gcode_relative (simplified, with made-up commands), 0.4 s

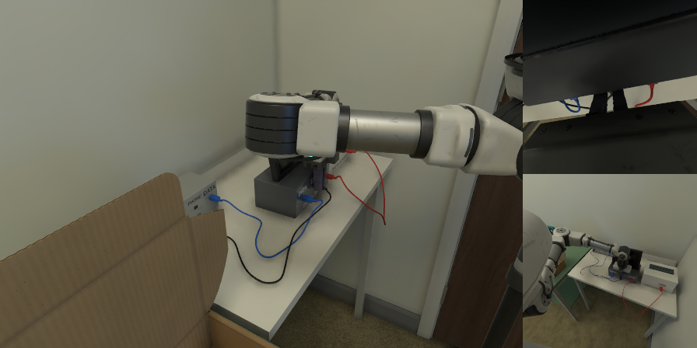R 581 -285 52, 0 1 -100, -23 -97 -1, 11. Base. Camera 456 534 520, 30 -83 -46, -95 -31 -4

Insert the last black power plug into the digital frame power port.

G91 G1 X0.3 Y0.0 Z-0.2 A-0.1 B-0.2 C0.0 S23.6
